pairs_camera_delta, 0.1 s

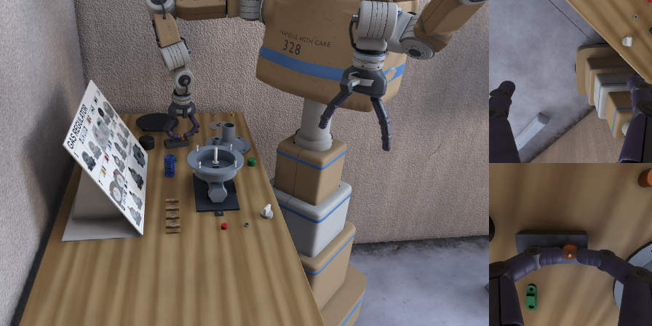R -218 -86 1520, -8 81 59, 91 -17 37, 12, tips 0 -15 129, 0 14 130. L 234 -63 932, -5 87 50, -78 -34 52, 126, tips 0 75 146, 0 -74 147. Base. Camera 714, 5 -87 -49

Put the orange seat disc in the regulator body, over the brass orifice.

R: position x=-1 y=-5 z=-4 grip=-12 thumb thumb_x=+0 thumb_y=+3 thumb_z=-1 index index_x=+0 index_y=-5 index_z=-2 | L: position x=+0 y=+0 z=+0 | base forward=+0 left=+0 turn_left=+0.0
